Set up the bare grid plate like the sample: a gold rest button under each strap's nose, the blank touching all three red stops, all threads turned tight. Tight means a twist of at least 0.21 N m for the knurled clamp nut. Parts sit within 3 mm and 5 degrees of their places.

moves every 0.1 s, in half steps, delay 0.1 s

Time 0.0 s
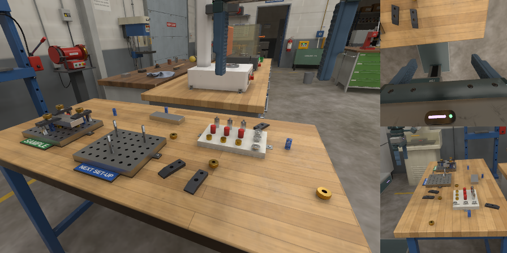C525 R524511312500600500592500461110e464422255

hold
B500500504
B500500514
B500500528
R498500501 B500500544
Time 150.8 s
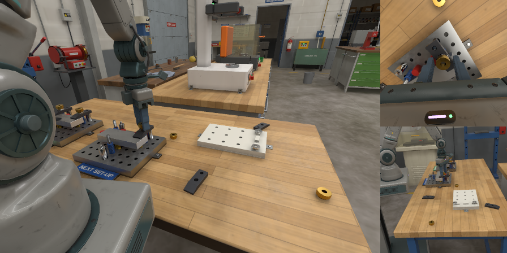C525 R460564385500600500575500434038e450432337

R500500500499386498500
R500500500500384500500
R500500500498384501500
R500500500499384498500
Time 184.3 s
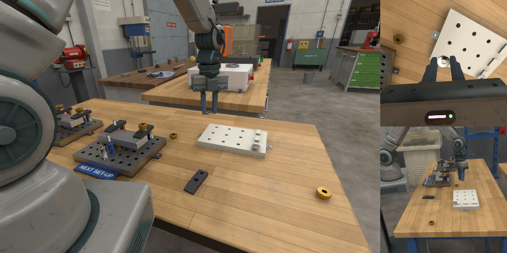C525 R509557398500600500598500519025e470440345

R392492498498462501500
R390494499500462500500
R390494499500464500500
R391494500500464500500
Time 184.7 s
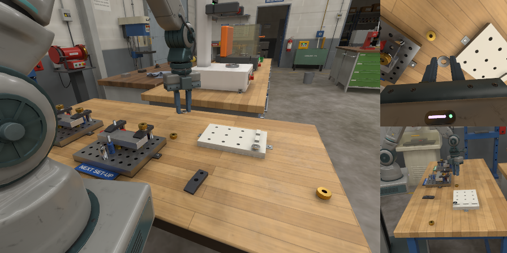C525 R487556398500600500590500543025e461435341

R391496500500462500500
R390498499500462500500
R390500499500462500500
R390502499498464501500
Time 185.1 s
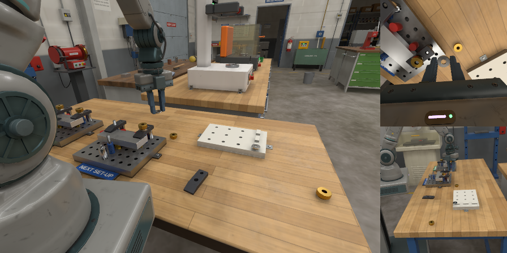C525 R465555397501600500576499565025e453432338

R391504500499464503500
R393504500501464502500
R395508499500464500500
R399512498500468500500
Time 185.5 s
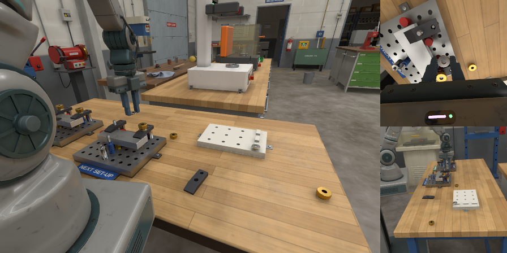C525 R444556397500600500557500582025e447432338

R418518499500476500500
R446520499501484502500
R474514499501490502500
R492506501
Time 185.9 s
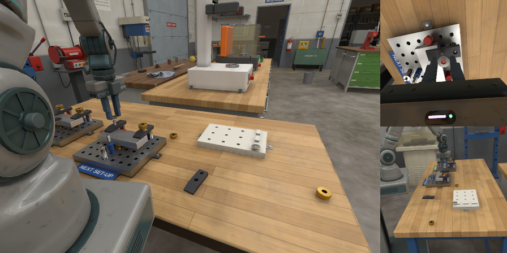C525 R432560397500600500546500589025e442434341

R500500500500500500500
hold
hold
R500504500
R500508500
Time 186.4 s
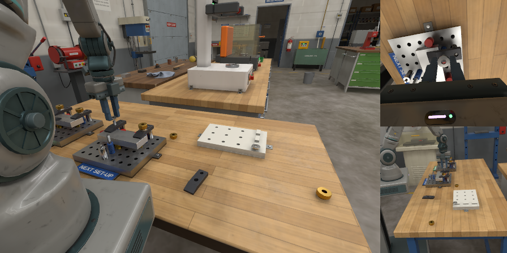C525 R432560397500600500546500589025e442434341

R500512500
R502512499
R502512499e492506507
R500510500
